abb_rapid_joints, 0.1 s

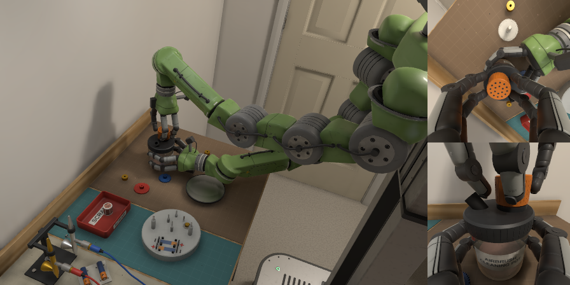R joints -36 -1 39 46 82 44 -11, 678 45 51, 99 -4 -12, -4 -100 0, 73, tips 19 -44 147, 18 45 146, -18 46 146, -18 -45 146. L joints -16 62 0 49 122 145 97, 669 28 128, 0 0 -100, -75 66 0, 40, tips 18 28 147, 18 -28 147, -18 -28 147, -18 28 147. Torso joints 644. Base. Camera 264 901 828, 20 -77 -60, -93 -34 12
T_ROB_R: MoveAbsJ [-36.0,-1.0,39.2,45.9,82.1,44.1,-10.7], vmax, fine, tool0;
T_ROB_R: g_MoveTo 73.0;
T_ROB_R: Set_thumb [18.5,-43.8,146.5];
T_ROB_R: Set_index [18.4,45.2,146.2];
T_ROB_R: Set_middle [-18.4,46.1,146.2];
T_ROB_R: Set_ring [-18.4,-44.5,146.1];
T_ROB_L: MoveAbsJ [-16.2,62.3,-0.2,49.3,121.8,145.2,97.0], vmax, fine, tool0;
T_ROB_L: g_MoveTo 40.0;
T_ROB_L: Set_thumb [18.0,28.1,146.6];
T_ROB_L: Set_index [18.4,-27.9,146.8];
T_ROB_L: Set_middle [-18.4,-28.2,146.9];
T_ROB_L: Set_ring [-18.4,28.3,146.8];
Set_torso [644.2];
Set_base [0.0,0.0,0.0];

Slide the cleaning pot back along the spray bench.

T_ROB_R: MoveAbsJ [-36.0,-1.0,39.2,45.9,82.2,44.0,-10.7], vmax, fine, tool0;
T_ROB_R: g_MoveTo 58.0;
T_ROB_R: Set_thumb [18.4,-13.7,140.8];
T_ROB_R: Set_index [20.4,-0.8,133.2];
T_ROB_R: Set_middle [-16.4,1.1,133.2];
T_ROB_R: Set_ring [-16.4,0.5,132.1];
T_ROB_L: MoveAbsJ [-16.2,62.4,-0.5,49.5,121.7,145.5,101.0], vmax, fine, tool0;
T_ROB_L: g_MoveTo 39.9;
T_ROB_L: Set_index [18.4,-27.8,146.8];
T_ROB_L: Set_middle [-18.4,-28.1,147.0];
T_ROB_L: Set_ring [-18.4,28.2,146.9];
Set_base [0.0,0.1,0.0];
